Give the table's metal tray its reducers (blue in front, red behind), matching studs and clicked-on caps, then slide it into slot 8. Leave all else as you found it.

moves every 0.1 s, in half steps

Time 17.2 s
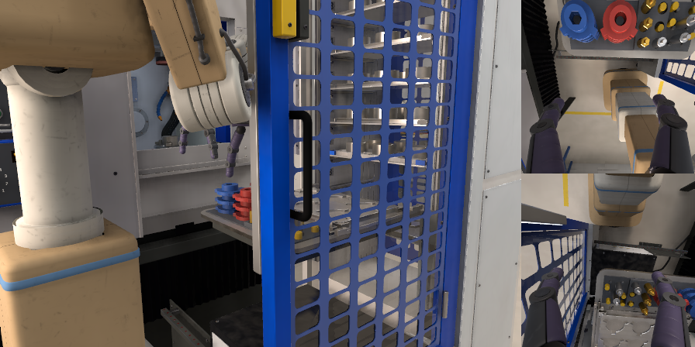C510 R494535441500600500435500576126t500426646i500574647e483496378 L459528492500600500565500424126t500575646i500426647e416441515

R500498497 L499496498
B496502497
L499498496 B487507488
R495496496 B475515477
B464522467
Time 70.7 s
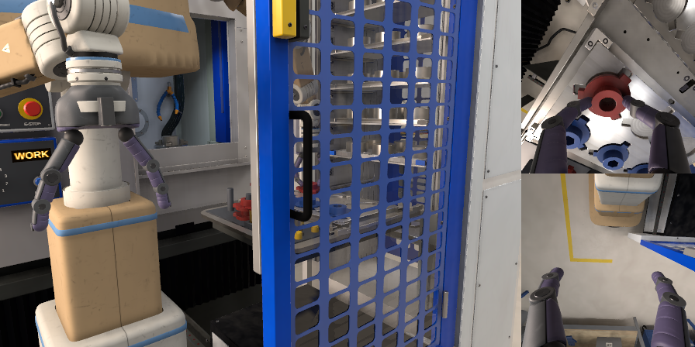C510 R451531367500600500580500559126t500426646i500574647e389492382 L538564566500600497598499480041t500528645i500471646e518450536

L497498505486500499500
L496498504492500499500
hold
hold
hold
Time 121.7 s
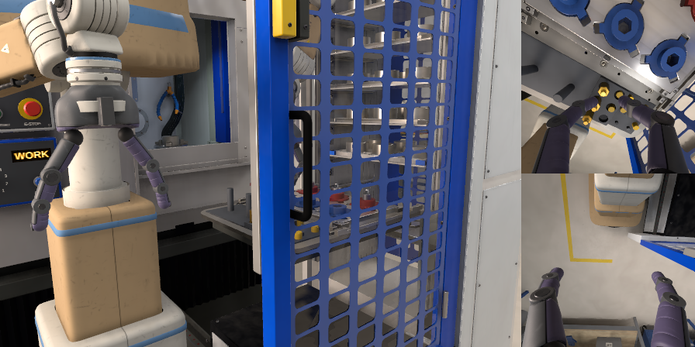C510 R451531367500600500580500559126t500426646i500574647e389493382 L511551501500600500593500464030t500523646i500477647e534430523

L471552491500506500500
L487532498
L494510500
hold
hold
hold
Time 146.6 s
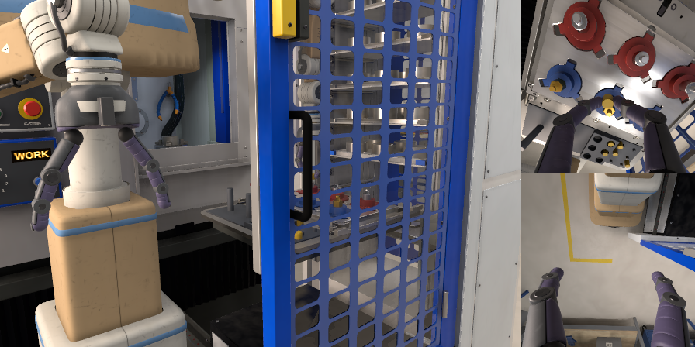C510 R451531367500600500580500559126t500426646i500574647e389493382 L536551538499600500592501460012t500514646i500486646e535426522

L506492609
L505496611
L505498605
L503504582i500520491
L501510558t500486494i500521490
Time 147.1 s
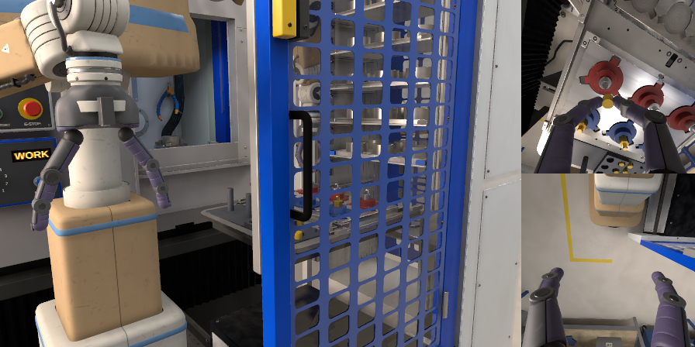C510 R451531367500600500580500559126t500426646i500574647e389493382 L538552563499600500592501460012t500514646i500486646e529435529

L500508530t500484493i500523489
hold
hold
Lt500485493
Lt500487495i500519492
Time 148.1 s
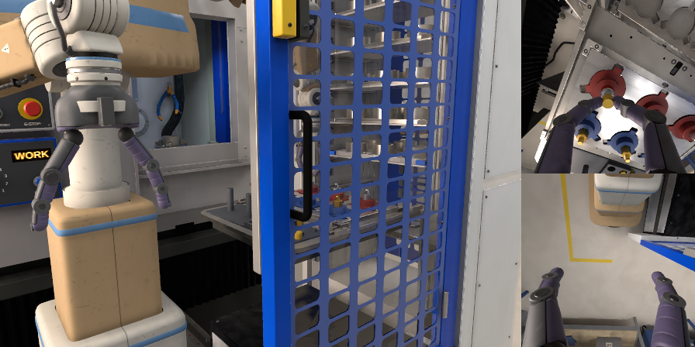C510 R451531367500600500580500559126t500426646i500574647e389493382 L539556566500600500592500460012t500514646i500486646e525441532

L497512503
L496512501i500516493
L497514500
L497516500
L497510500
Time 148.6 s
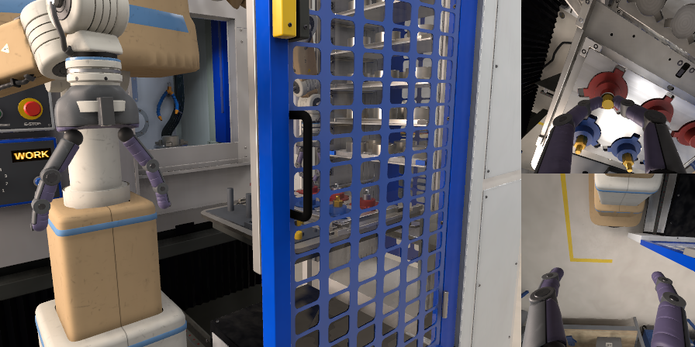C510 R451531367500600500580500559126t500426646i500574647e389493382 L538560566500600500592500460012t500514646i500486646e523445533

L497504500t500488495i500517493
L497496500t500485493i500522490
L499486501t500482491i500526487
L499482501t500479489i500530484
L497484500t500485493i500523490
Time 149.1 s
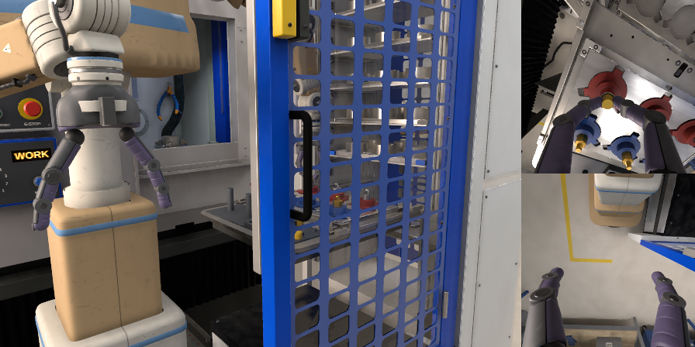C510 R452531367500600500580500559126t500426646i500574647e389493382 L539559566500600500592500460011t500513645i500486646e524444533

Lt500489495i500518492
Lt500488495i500519492
hold
hold
L497502500
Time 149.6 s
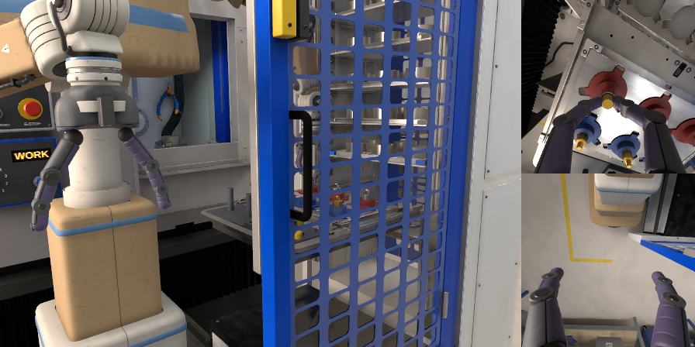C510 R451531367500600500580500559126t500426646i500574647e389493382 L539558566500600500592500460012t500514646i500486646e524443533

L497508500t500491496i500514494
L497506500t500497499i500505499
Lt500501500i500499500
Lt500503500i500497500
Lt500505500i500495500
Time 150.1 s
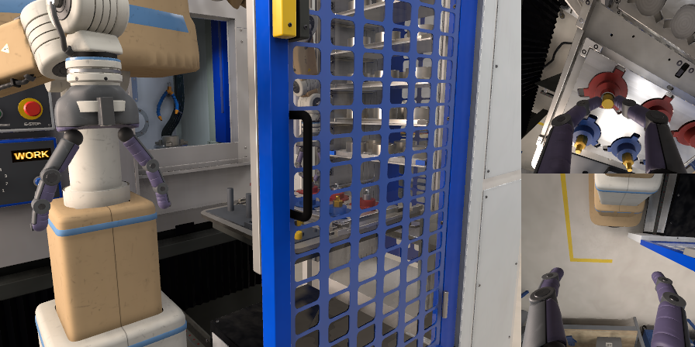C510 R451531367500600500580500559126t500426646i500574647e389493382 L538560566500600500592500460016t500516646i500484647e523444533

Lt500507500i500494500
Lt500505500
Li500498500
L496494498t500499500
L495480491t500499500i500501500
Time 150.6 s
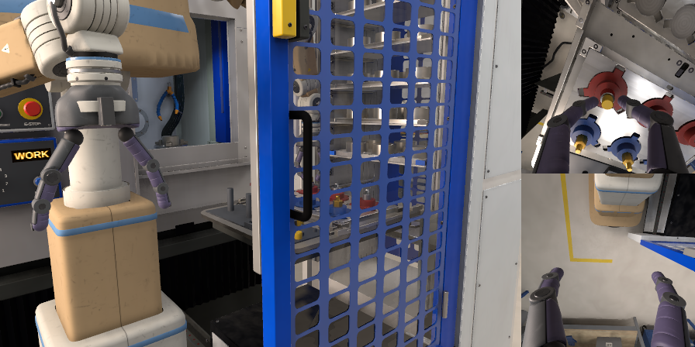C510 R451531367500600500580500559126t500426646i500574647e389493382 L538559566500600500592500460027t500522646i500478647e524444533

L493464480500502500500
L488460450500506500500
L482466417500510500500
L479478398500512500500
L478488394499512501500
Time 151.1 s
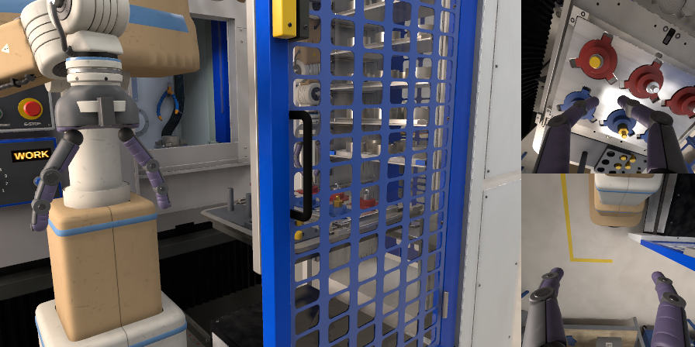C510 R451531367500600500580500559126t500426646i500574647e389493382 L536552551501600501589500455026t500522646i500479647e532431526

L477494392499512501500
L477498395499510501500
L477500392499510501500
L478504391499512501500
L477506389500512500500
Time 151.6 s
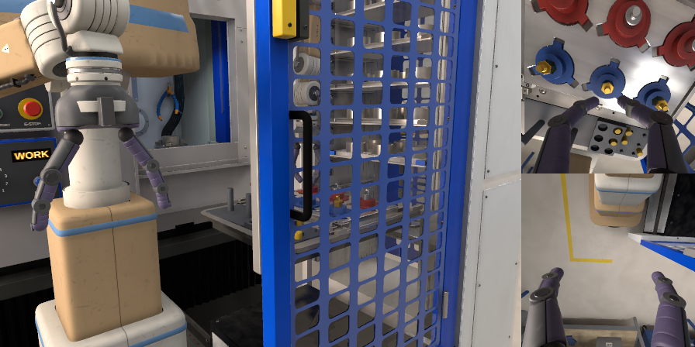C510 R451531367500600500580500559126t500426646i500574647e389493382 L530553521500600500584500445026t500522646i500479647e535426522

L477506395500512500500
L477508395500512500500
L477510395500512500500
L477514392500510500500
L478514394500510500500
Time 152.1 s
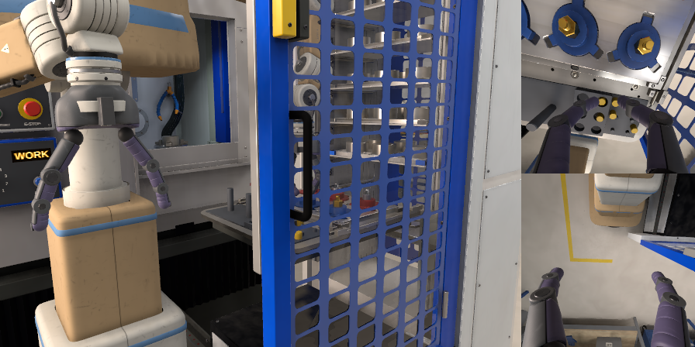C510 R451531367500600500580500559126t500426646i500574647e389493382 L525556493501600500578499437026t500522646i500479647e533437524

L478516394501512501500
L477518395501512501500e473616476
L478524397500512500500
L478528402500512500500
L482528425500510500500
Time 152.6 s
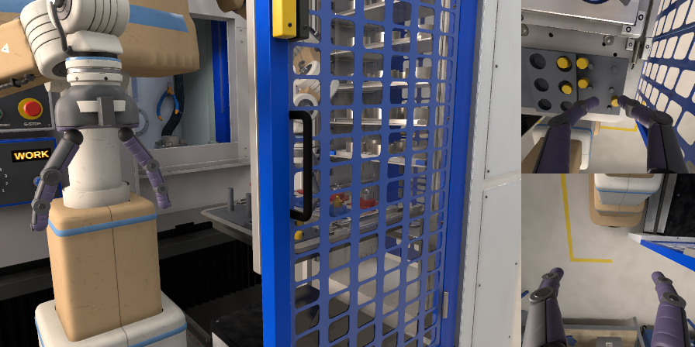C510 R451531367500600500580500559126t500426646i500574647e389493382 L520563467500600499571500429026t500522646i500479647e527464517

L486528451501506499500
L491518478
hold
L497498503500500500500
hold
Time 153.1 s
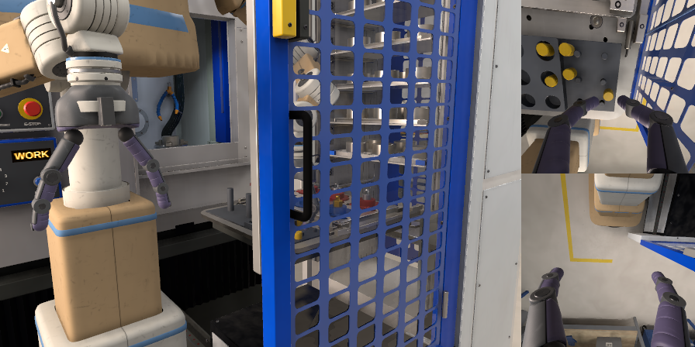C510 R451531367500600500580500559126t500426646i500574647e389493382 L519566463500600500570500428026t500522646i500479647e525471511

hold
L499510499
L499522499
L497524500
L496520501
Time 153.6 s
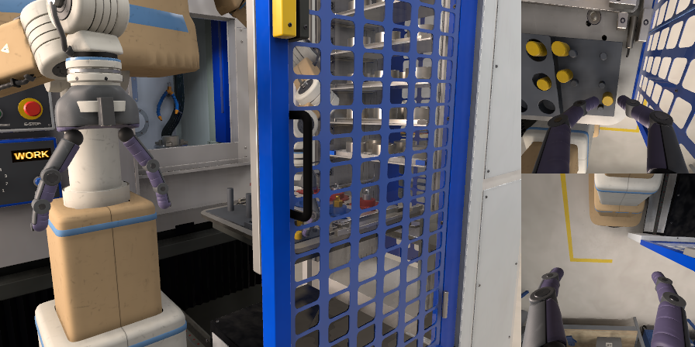C510 R451531367500600500580500559126t500426646i500574647e389493382 L519571463500600500570500428026t500522646i500479647e523473510

hold
L499502501
hold
Lt500495500i500505500
hold
Lt500495500i500505500
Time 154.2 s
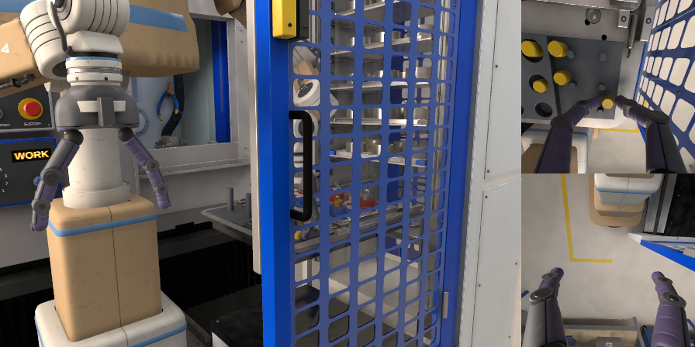C510 R451531367500600500580500559126t500426646i500574647e389493382 L519572463500600500570500428018t500517646i500483647e523473510

Lt500495500i500505500
Lt500493498i500510497
Lt500481491i500528486
L496494501t500472483i500541472
L497478503t500474485i500539475
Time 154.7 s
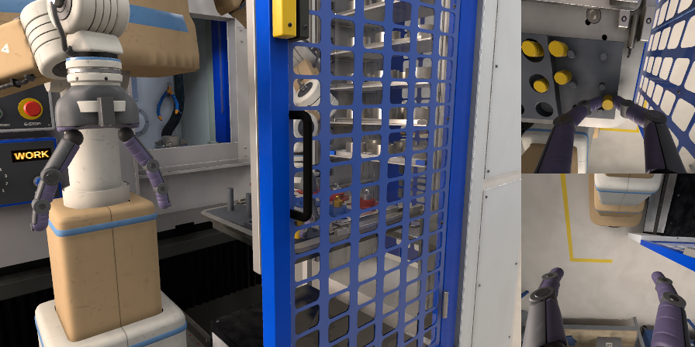C510 R451531367500600500580500559126t500426646i500574647e389493382 L519571463500600500570500428010t500513645i500486646e523473510

L502458511t500474486
L516444539t500473485i500541473
L528442568t500472484i500542472
L537450590
L542458602i500541472
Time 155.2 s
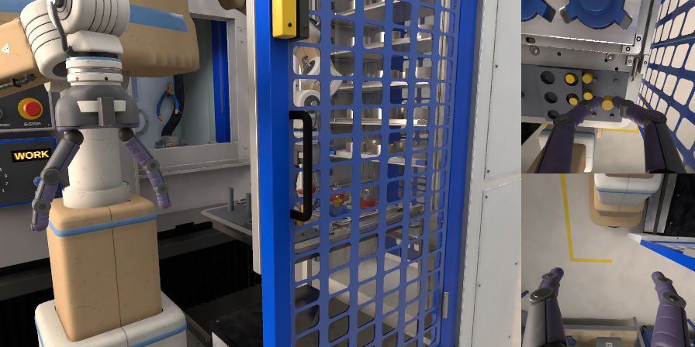C510 R451531367500600500580500559126t500426646i500574647e389493382 L524560475500600500570500428010t500513645i500486646e528458520

L545466605t500473484
L545472605
L546476606
L546478606
L545480605t500472484i500542471
